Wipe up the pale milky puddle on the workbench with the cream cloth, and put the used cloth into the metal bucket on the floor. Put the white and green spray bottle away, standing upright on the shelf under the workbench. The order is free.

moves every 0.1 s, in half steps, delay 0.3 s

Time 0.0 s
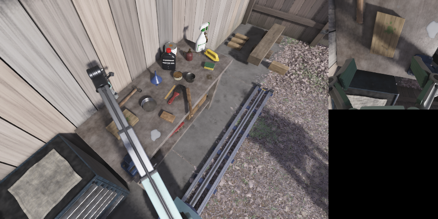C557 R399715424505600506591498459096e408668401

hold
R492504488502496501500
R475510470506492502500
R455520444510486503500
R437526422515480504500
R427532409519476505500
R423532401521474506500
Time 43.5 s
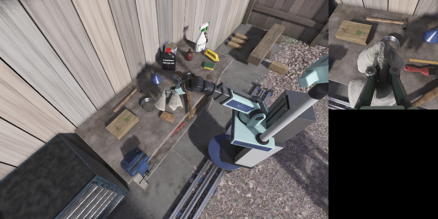C557 R499714430428561532540500592005e561692413

B488473490
B486468488
B484463486
B483458485
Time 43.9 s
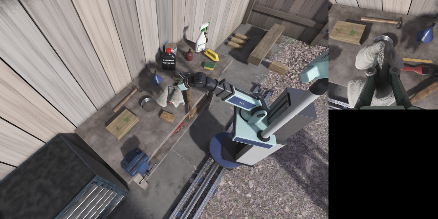C557 R504714439428561533541500591005e566692420

B482454484
B481450482
B481446481
B480443480
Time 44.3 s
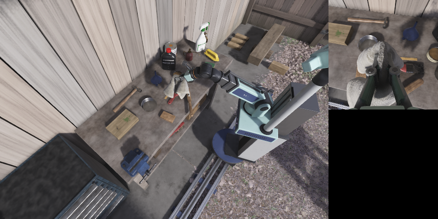C557 R517714461430561536545500589005e577692437

B479439479
B480436477
B480433477
B480431476
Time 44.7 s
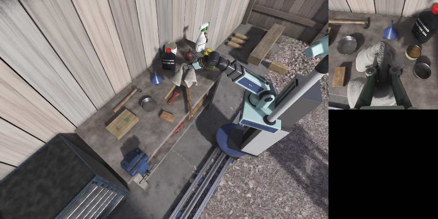C557 R535714490432561540550500586005e593692462

R503498499500502500500 B481429476
B483428475
B484427475
B485427475
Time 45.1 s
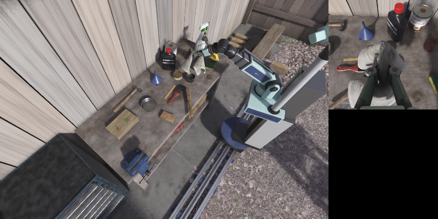C557 R555714520434561544555500583005e613692492

B486427476
B488428476
B490429476
B491430476
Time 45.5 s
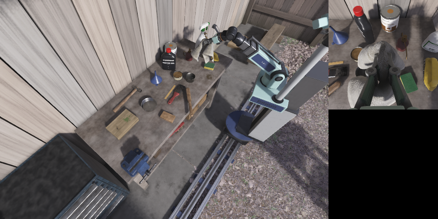C557 R580714557438561549562500579005e635692525

B492432477
B494435478
B496438479
B497442481
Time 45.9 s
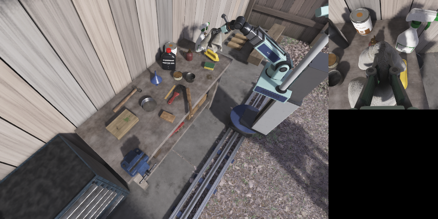C557 R604714593442562553567500574005e657692556

B497446482
B498450483
B500454484
B500459486
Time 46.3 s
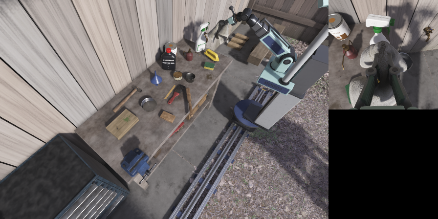C557 R629714626446562557572500569005e677692583

B500464488
B501469490
R498502500 B501474491
B500480493
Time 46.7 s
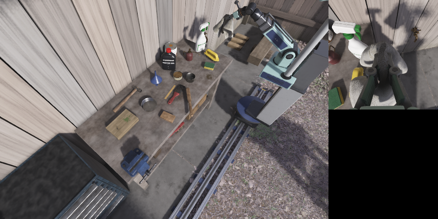C557 R645714647448562559575500566005e692692603

B500486495
B501492497
hold
hold
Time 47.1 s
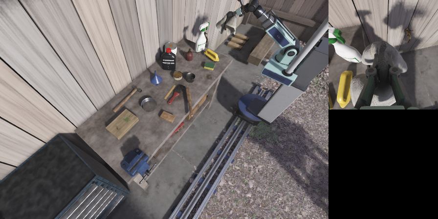C557 R654714659450561561577500564005e701692614

hold
hold
hold
hold
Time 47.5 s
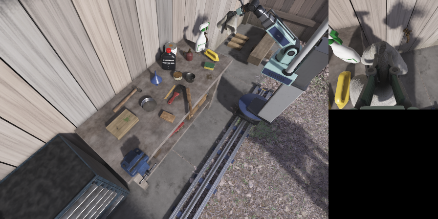C557 R654714660450561561577500563005e702693616

hold
hold
hold
hold
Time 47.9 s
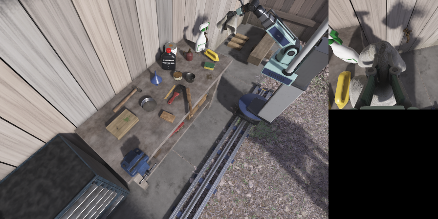C557 R654714660450561561577500563005e702693616

hold
hold
hold
hold
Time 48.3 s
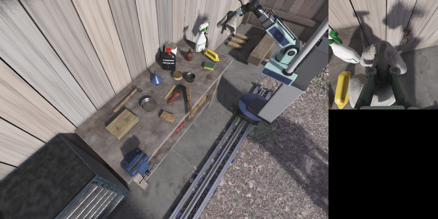C557 R654714660450561561577500563005e702693616

hold
hold
hold
hold
